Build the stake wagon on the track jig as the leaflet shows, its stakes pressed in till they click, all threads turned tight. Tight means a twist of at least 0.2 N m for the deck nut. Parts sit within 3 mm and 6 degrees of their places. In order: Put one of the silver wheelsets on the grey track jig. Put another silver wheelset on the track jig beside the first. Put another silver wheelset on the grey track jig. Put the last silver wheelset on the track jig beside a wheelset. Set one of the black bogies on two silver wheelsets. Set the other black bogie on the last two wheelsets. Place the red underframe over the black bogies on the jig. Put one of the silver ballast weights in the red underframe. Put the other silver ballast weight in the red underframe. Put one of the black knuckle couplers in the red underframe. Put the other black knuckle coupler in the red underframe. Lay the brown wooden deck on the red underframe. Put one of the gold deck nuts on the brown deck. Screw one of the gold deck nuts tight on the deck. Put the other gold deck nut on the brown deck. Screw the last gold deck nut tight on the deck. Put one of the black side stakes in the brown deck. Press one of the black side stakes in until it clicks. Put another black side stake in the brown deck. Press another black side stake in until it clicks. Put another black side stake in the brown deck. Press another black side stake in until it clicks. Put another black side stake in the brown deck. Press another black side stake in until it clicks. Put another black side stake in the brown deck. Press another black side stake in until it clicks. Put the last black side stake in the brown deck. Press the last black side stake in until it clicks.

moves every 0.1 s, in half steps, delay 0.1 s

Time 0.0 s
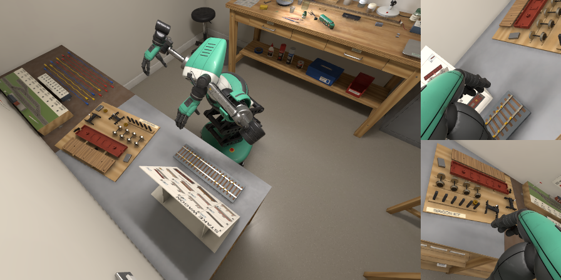C556 R415677491500600500418500443096t515488623i521606624m504606625r487607622l472604602e410683566 L463690410500600500583500556096t515512623i521394624m504394625r487393622l472396602e542694389

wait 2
R500502500 L500502500
Re501494508 Le509492501
Re502488514 Le514486500
Re503482520 L500498500e518480503
R502502501e503482520 Le520480502
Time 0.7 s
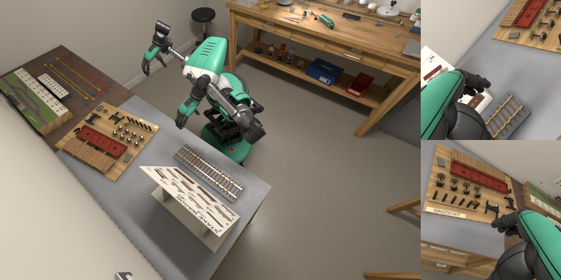C556 R414677491500600500418500443096t515488623i521606624m504606625r487607622l472604602e410682567 L463691410500600500583500556096t515512623i521394624m504394625r487393622l472396602e543693389

R498504499e505480521 L500504500e522478503
Re507476525 Le525474506
Re509472526 L500502500e527470507
Re510470527 Le527466507
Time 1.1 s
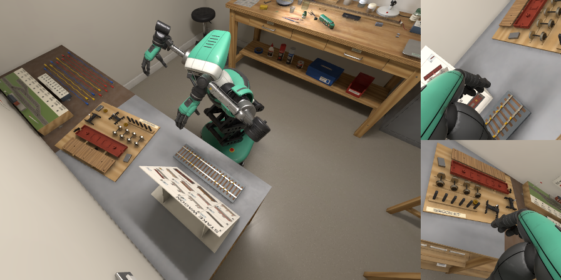C556 R414677491500600500418500443096t515488623i521606624m504606625r487607622l472604602e411678571 L463691410500600500583500556096t515512623i521394624m504394625r487393622l472396602e547688390

R502500501e509470526 Le527466507
Re509470526 Le527466507
Re512466525 Le526464508
Re512466525 Le524464507
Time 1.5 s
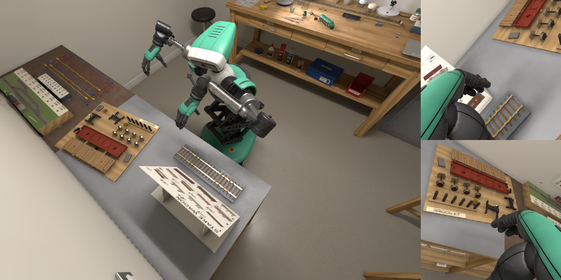C556 R414677491500600500418500443096t515488623i521606624m504606625r487607622l472604602e413672576 L463691410500600500583500556096t515512623i521394624m504394625r487393622l472396602e553682391

Re513466524 L500500500e523462509
R502500501e511468522 Le521462508
Re512466521 Le521462508
Re512464521 Le520460509
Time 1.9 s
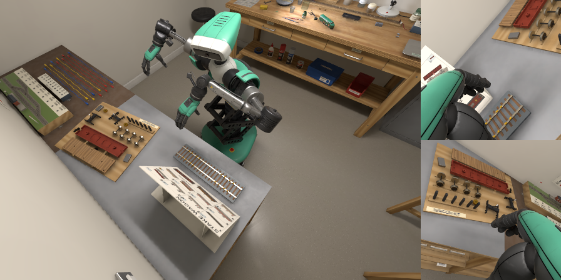C556 R414677491501600500418500443096t515488623i521606624m504606625r487607622l472604602e415665581 L463691410500600500583500556096t515512623i521394624m504394625r487393622l472396602e557674393

Re513464519 Le519460508
R502498501e512466518 L500498500e517462507
Re511466515 L500498500e514464508
Re508472513 Le513470506
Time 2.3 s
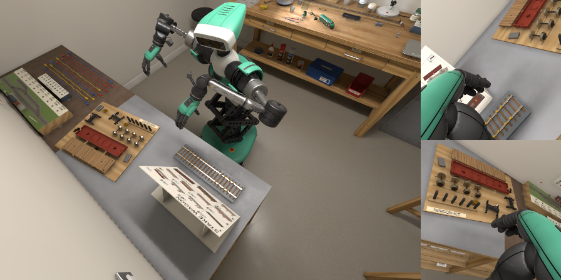C556 R415677491501600500418500443096t515488623i521606624m504606625r487607622l472604602e418658585 L463691410500600500583500556096t515512623i521394624m504394625r487393622l472396602e561666394

Re506480509 L502500501e509476504
Le508484503
R500498500 L500498500
Re503492502 L500496500e502492501
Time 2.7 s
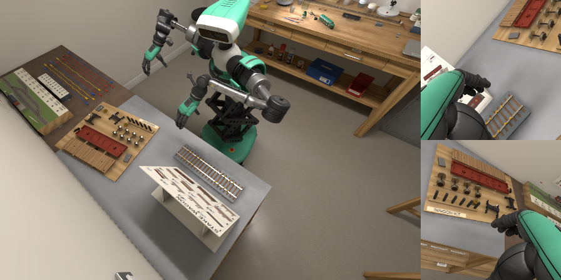C556 R415677491501600500418500443096t515488623i521606624m504606625r487607622l472604602e419653586 L463691410500600500583500556096t515512623i521394624m504394625r487393622l472396602e563661395

hold
hold
L502500501
hold
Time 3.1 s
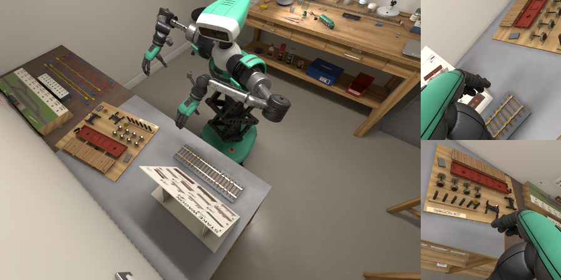C556 R414677491501600500418500443096t515488623i521606624m504606625r487607622l472604602e420652587 L463690410500600500583500556096t515512623i521394624m504394625r487393622l472396602e563660396

hold
hold
Ri501500500r500492501l500499501
Ri502500500m501500500r500462496l502480507
Rm502500500r502438471l505448498
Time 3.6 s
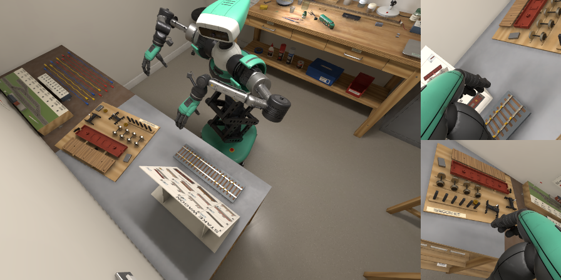C556 R415677491501600500418500443096t515488623i522605624m504606625r487600622l472603603e420652587 L463690410500600500583500556096t515512623i521394624m504394625r487393622l472396602e563660396

Ri502500500m502500500r503449450l507439471
Rr503477452l505461452
Rl502488465
Rr500500492l500501484
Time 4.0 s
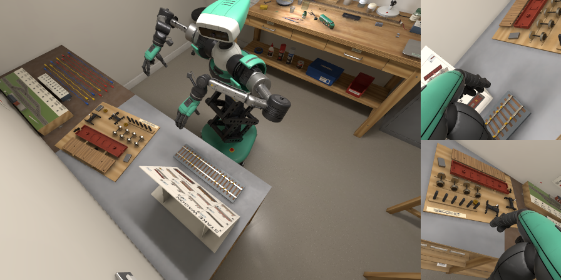C556 R415677491501600500418500443096t515488623i524605624m506606625r490540570l479537569e420652587 L463690410500600500583500556096t515512623i521394624m504394625r487393622l472396602e563660396

Rr500500498l501500497
Rt500505501i500491501m500494500l500501497 L508500496500498500500
Rt500511501i500486501m500489500 L521500491500496500500
Rt500511501i500487500m500488500 L543502481500494500500
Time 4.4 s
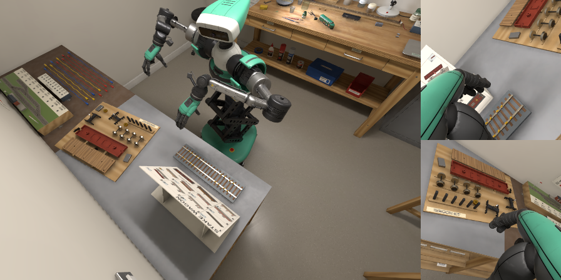C556 R414677491501600500418500443095t515491624i524599625m506603625r490540566l479539560e420652587 L464690410500600500582500557096t515512623i521394624m504394625r487393622l472396602e564660396

Rt500512500i500496500m500488500 L566504473500492500500
Rt500505500i500497500m500495500 L585508462500488500500
Ri500499500m501500500 L601508456500486500500
Rt500508501i499493500m500497500r500500499l501500499 L611510453500484500500
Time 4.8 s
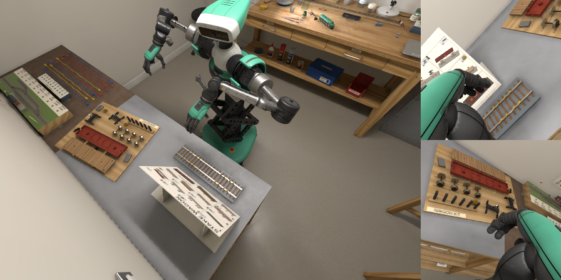C556 R415677491501600500418500443072t515503624i524590625m506590625r490540566l478539560e420652587 L477692404499600500578501562096t515512623i521394624m504394625r487393622l472396602e575667399

Rt500502500i500499500m500498500r500499500l501500500 L614510453501484498500
Rt500508500i500497500m500496500r500500499l500500499 L614512453500484497500
Rt500498500i500502500m500499500r500500501l500500501 L613510454500484497500e570570571
L613510454500484497500e560570574
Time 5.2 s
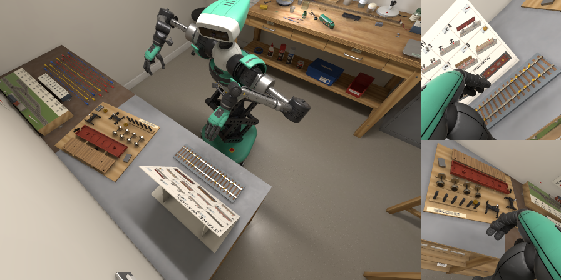C556 R415677491501600500418500443063t515509625i524586625m506588625r490540565l479539559e420652587 L500694394499600500571501570096t515512623i521394624m504394625r487393622l472396602e594680410

Rt500496500m500501500 L613510454501484498500e548564575
L615512454501484498500e539556576
L614508456500484500500e532550573
L614510456501484498500e527544570
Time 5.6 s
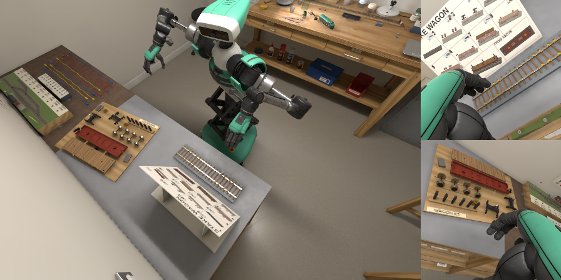C556 R415677491501600500418500443068t515505625i523588625m506588625r490540567l479539560e420652587 L523696385499600500563501578096t515512623i521394624m504394625r487393622l472396602e604694426

L613510457500484497500e518536561
L604508460498484499500e512526552
L589510467500486500500e507520539
L566506475501490498500
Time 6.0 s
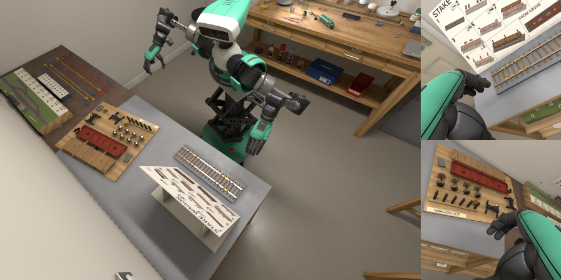C556 R415677491501600500418500443068t515505625i523588625m506588625r490540567l479539560e420652587 L542698377499600499555501584096t515512623i521394624m504394625r487393622l472396602e608701439

L540502484
L520500492
hold
L503500500
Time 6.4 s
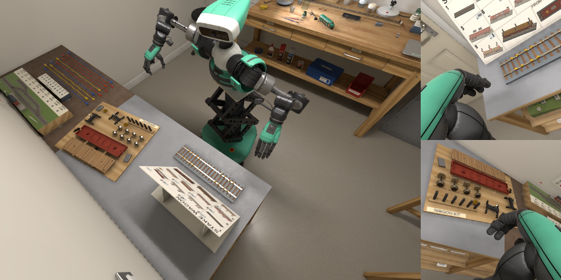C556 R415677491501600500418500443068t515505625i523588625m506588625r490540567l479539560e420652587 L552698373500600500551500586096t515512623i521394624m504394625r487393622l472396602e609703443

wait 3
R503500500498500499500
R505504496496500492500
R511508491491502484500
R518512485487504474500
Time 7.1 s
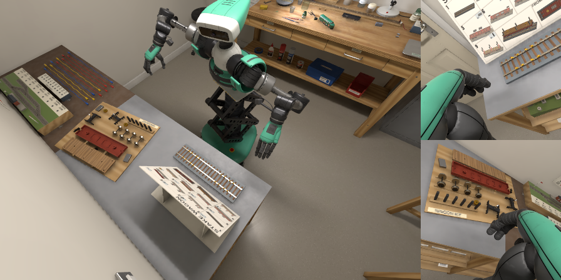C556 R415677491502600499418501443068t515505625i523588625m506588625r490540567l479539560e420653587 L552699373500600500551500586096t515512623i521394624m504394625r487393622l472396602e609703443

R525512481481506465500
R529510476474510453500
R534504472469514444500
R536498469465518434500
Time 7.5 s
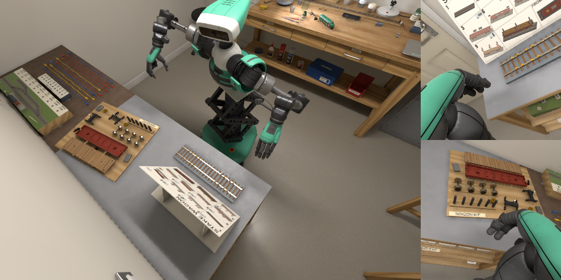C556 R421679486525596486417514446068t515505625i523588625m506588625r490540567l479539560e419656589 L552699373500600500551500586096t515512623i521394624m504394625r487393622l472396602e609703443

R533486467462522425500
R524470466459530415500
R511452466457536404500
R492436470456544396500
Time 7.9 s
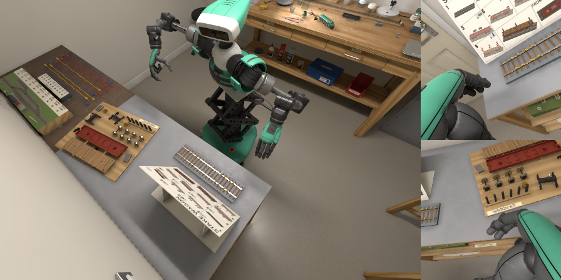C556 R429675479562566458423541451068t515505625i523588625m506588625r490540567l479539560e420662593 L552699373500600500551500586096t515512623i521394624m504394625r487393622l472396602e609703443

R463422476454550387500
R428416488453556379500
R389416505453560372500
R350428526453566365500
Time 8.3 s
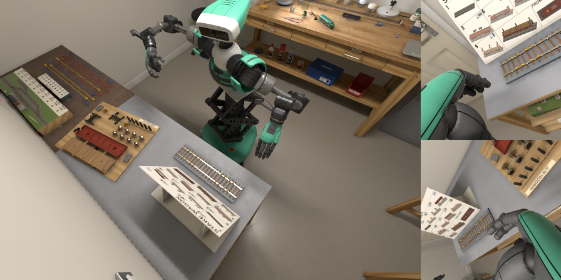C556 R425661473570506429448572454068t515505625i523588625m506588625r490540567l479539560e423668599 L552699373500600500551500586096t515512623i521394624m504394625r487393622l472396602e609703443

R317448552451570361500
R290476580449574360500
R279504599447574363500
R281534610444576371500
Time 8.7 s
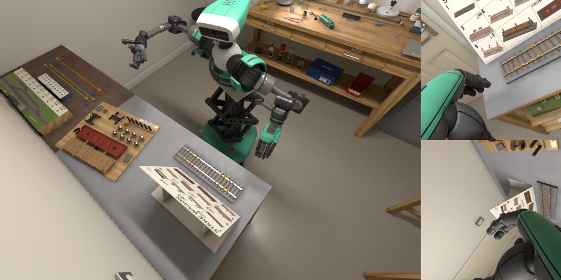C556 R385645481493437422506577437068t515505625i523588625m506588625r490540567l479539560e429673607 L552699373500600500551500586096t515512623i521394624m504394625r487393622l472396602e609703443

R302554605445574381500
R334562579447570394500e482520480
R371570551452562405500e468536463
R400592538457558409500e463546455
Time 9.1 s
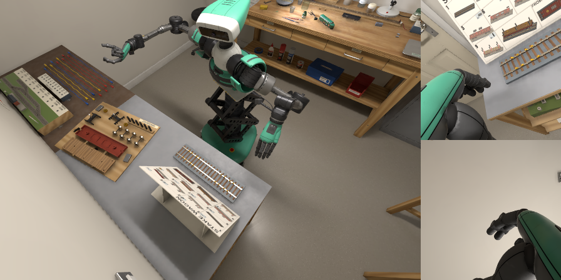C556 R343654503416457468516535408068t515505625i523588625m506588625r490540567l479539560e430675607 L552698374500600500551500586096t515512623i521394624m504394625r487393622l472396602e609703443

R427590542465554414500e467546453
R451554549473550430500e472540456
R469504554482544449500e475530458
R485476560488540458500e478516462
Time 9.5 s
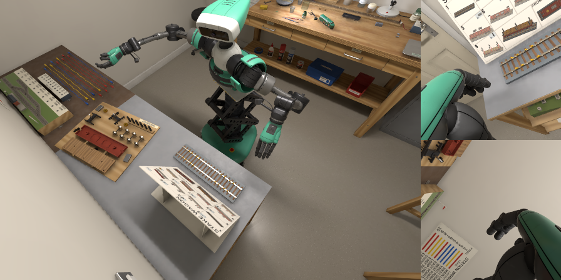C556 R326672512401509508493508401068t515505625i523588625m506588625r490540567l479539560e423683599 L552699373500600500551500586096t515512623i521394624m504394625r487393622l472396602e609703443

R498490565484536450500e483510471
R509532577468538431500
R517570583449542420500
R526580582443546421500e517488529 L499498502
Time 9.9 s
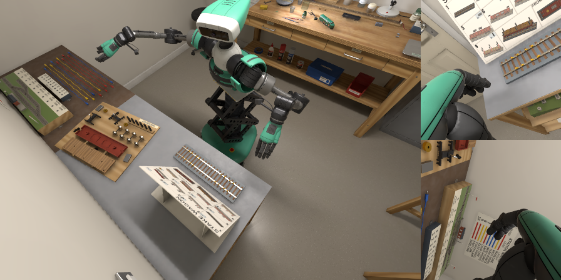C556 R326674526416546528470502405068t515505625i523588625m506588625r490540567l479539560e420686594 L552699373500600500551500586096t515512623i521394624m504394625r487393622l472396602e609703443

R531568571446546428500e517484529
R535550559452544437500e514484525
R536536547457540446500e516488523
R534526539464536453500e514484522
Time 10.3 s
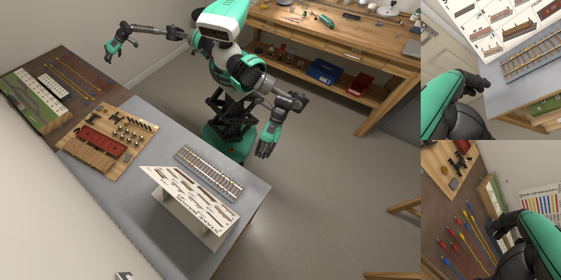C556 R332688539454586523444492418068t515505625i523588625m506588625r490540567l479539560e424683599 L552698374500600500551500586096t515512623i521394624m504394625r487393622l472396602e609703443

R529516532470530459500
R526510526475526466500
R521506519482520473500
R515502513488514482500
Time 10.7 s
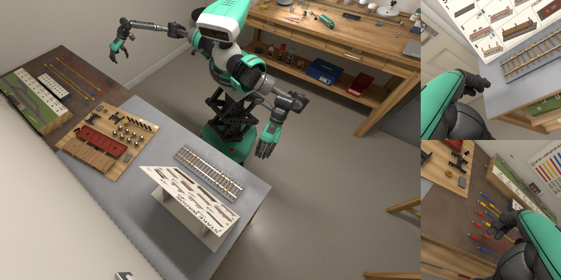C556 R340694546488599507424495435068t515505625i523588625m506588625r490540567l479539560e426680603 L552699374500600500551500586096t515512623i521394624m504394625r487393622l472396602e609703443

R507500507492508490500
R503500502496504495500
hold
hold
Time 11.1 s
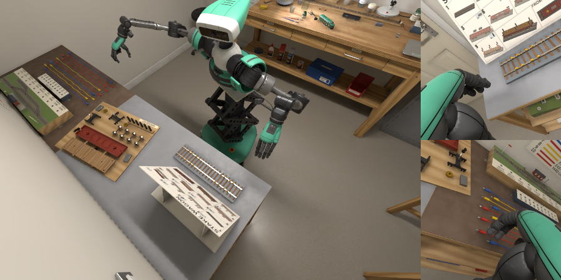C556 R343694548499600500419500442068t515505625i523588625m506588625r490540567l479539560e427680604 L552698373500600500551500586096t515512623i521394624m504394625r487393622l472396602e609703443

hold
R502510501
R502524501
R499546502
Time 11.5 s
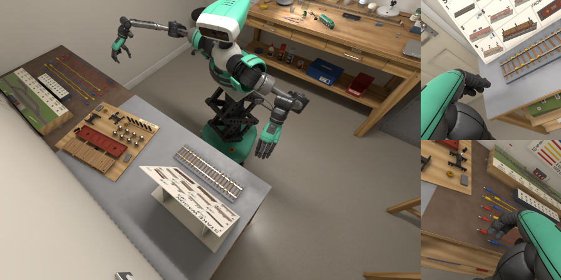C556 R343695548500600500418500442068t515505625i523588625m506588625r490540567l479539560e427680604 L552698373500600500551500586096t515512623i521394624m504394625r487393622l472396602e609703443

R499562502
R500578500
R502584501
R502578501
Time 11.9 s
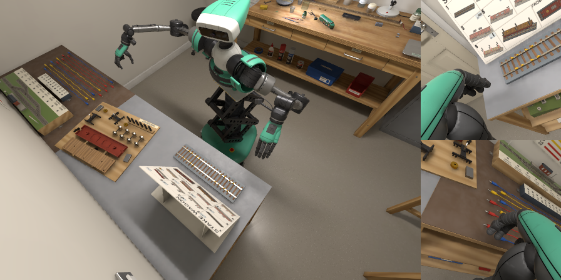C556 R343709548500600500418500442068t515505625i523588625m506588625r490540567l479539560e430679607 L552698373500600500551500586096t515512623i521394624m504394625r487393622l472396602e609703443

R500562500
R500540500
R500522500
hold
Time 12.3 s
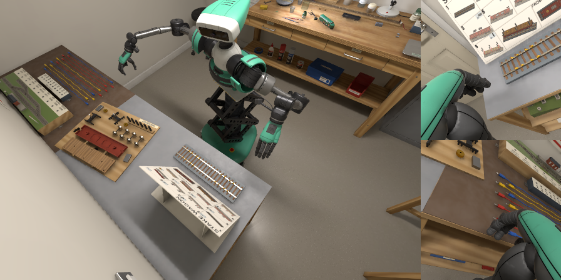C556 R343720548500600500418500442068t515505625i523588625m506588625r490540567l479539560e432679609 L552698373500600500551500586096t515512623i521394624m504394625r487393622l472396602e609703443

hold
hold
B501503503
B503512513
R501500498502498501500 B506524528
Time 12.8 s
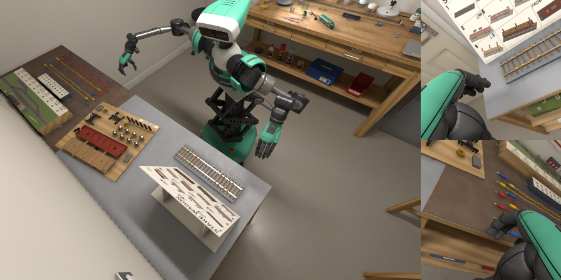C556 R343721548500600500418500442068t515505625i523588625m506588625r490540567l479539560e432679609 L552698373500600500551500586096t515512623i521394624m504394625r487393622l472396602e609703443

B509538542
R505494489 B512549554
B513558564
B514563571
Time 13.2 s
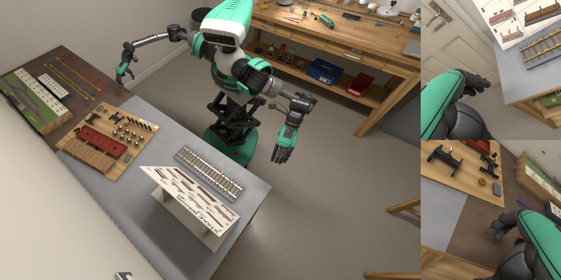C556 R345721523500600500424500435068t515505625i523588625m506588625r490540567l479539560e428679586 L568698367500600499544500590096t515512623i521394624m504394625r487393622l472396602e622703439

B514567574
B514566574
B513563570
B512556562
